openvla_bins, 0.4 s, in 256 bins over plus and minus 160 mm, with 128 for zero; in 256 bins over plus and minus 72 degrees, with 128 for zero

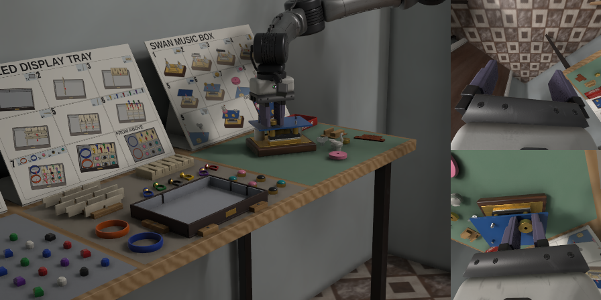R 112 -72 1582, 4 96 29, -94 13 -31, 23. L 705 -198 1423, 3 96 29, -99 -1 14, 94. Base. Camera 479, -3 -96 -29

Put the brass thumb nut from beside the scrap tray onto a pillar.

128 128 128 131 214 154 1 128 128 128 128 128 128 255 128 128 128
